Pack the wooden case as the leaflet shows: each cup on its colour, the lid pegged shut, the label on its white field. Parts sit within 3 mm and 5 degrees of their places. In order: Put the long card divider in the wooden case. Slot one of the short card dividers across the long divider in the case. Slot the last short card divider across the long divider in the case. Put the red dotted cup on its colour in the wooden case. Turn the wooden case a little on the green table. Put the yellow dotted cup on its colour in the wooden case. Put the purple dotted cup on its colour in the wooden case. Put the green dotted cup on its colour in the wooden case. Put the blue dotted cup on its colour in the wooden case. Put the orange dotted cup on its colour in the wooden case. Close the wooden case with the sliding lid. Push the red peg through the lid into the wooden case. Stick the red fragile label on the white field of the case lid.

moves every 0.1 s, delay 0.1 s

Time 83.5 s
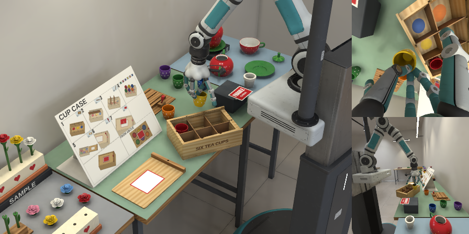C536 R522821726494600497416494446002t500493647i593470643m507508648r494508647l400467640e582677702

R505510456499463501500
R504515469498471500500
R503516484498480500500t501512493m493494495r508489492
R501510495499490501500
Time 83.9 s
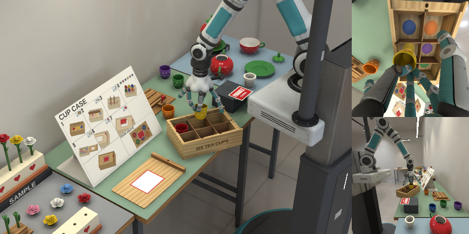C536 R524825708496600493453492412002t500493647i589471645m507508648r494508647l400467640e580677696

R501503499
hold
R502499500500500500500
R502499500501500500500
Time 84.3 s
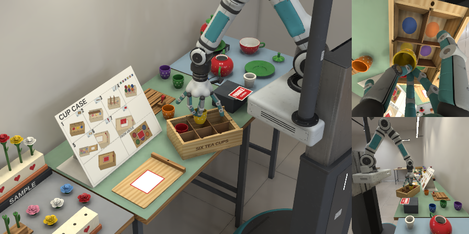C536 R524828706496600492461491408002t500493647i589471645m507508648r494508647l400467640e578679697

R502500500505500501500
R501502500509501503500t501512493m494495496r509488492
R501508499507501502500
R502515499
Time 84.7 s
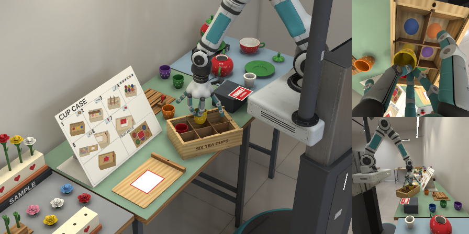C536 R524829706495600499461497408002t500493647i589471645m507508648r494508647l400467640e578678695

R502520500
R502521500t501511493m492491493
R501518500
R501514500
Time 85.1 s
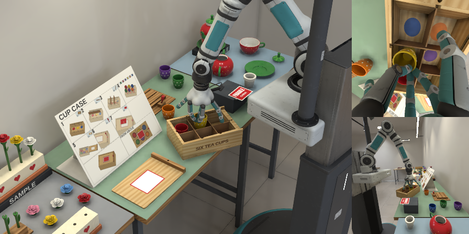C536 R524837706494600501461499408002t500493647i589471645m507508648r494508647l400467640e572682696

R502509500
R502506500t501509494m494494495r507491493
R501504500t500503498m498498498r502497498
R501502500t500499500m500501500r500501500
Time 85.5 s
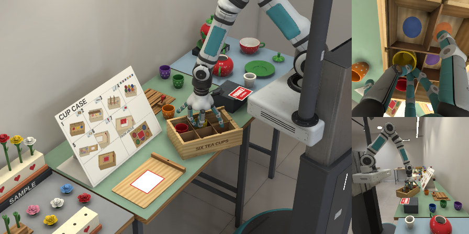C536 R524842706494600501461499408002t500493647i589471645m507507647r494507647l400467640e568685697

Rm500501500r500501500
Rt500499500m500501500r500501500
R501499499m500501500r500501500
R500498498t500497500m502502500r498502500
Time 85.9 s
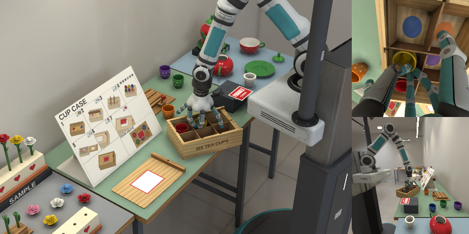C536 R524842706494600501461499408005t500491647i589471645m508509648r493509648l400467640e567686697

R500496497
R500495498t500497499i507498497m500501499r499501499l496499497
R501496499
Rt500499500i509497495l495498496
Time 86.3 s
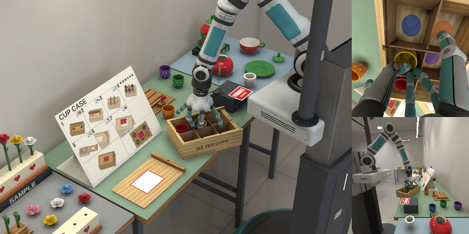C536 R524841705494600501461499408010t500488647i590471645m509511648r492511647l400467640e568685696

Ri511496493l493498495
Ri511496492m499500500r501500500l493498494
R501498500i511496492l493498494
R501495500i509497492l496499497
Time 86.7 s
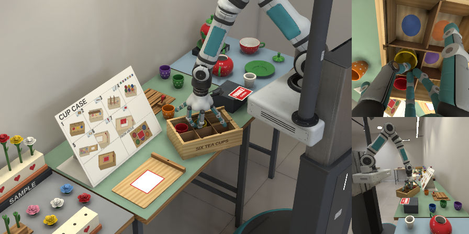C536 R524841705494600501461499408010t500487647i603467638m508511647r492511647l392465634e568685696

R501490500i507498494
R501484500l497499497
R502479500
R502478500i504499496
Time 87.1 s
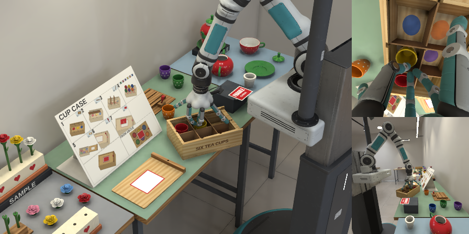C536 R524837705494600501461499408010t500487647i610464632m508511647r492511647l389464631e571683695

R502481500i503499497
R501489500i503499497
Ri503499497
hold
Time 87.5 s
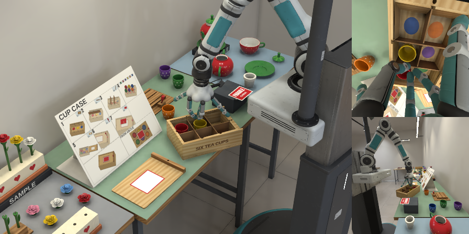C536 R524830705494600501461499408010t500487647i611464631m508511647r492511647l387464629e577679694

hold
R503495496496505496500
R505491490490511490500
R507488485485515486500
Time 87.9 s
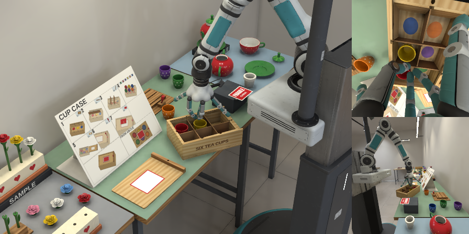C536 R524830704497600499458498409010t500487647i611464631m508511647r492511647l387463629e577679694

R509487482482517484500
R510487481479519484500
R510488481478520486500
R510489481477519488500
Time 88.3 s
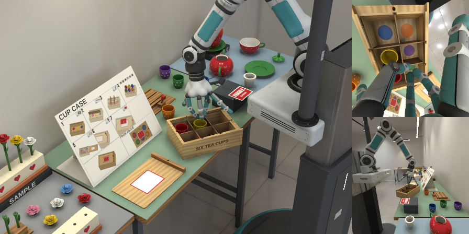C536 R528824697515595473436489424010t500487647i611464630m508511647r492511647l387463629e574681698

R511490482476518489500
R509494486480515492500
R506499490486511495500
R504501494493505498500
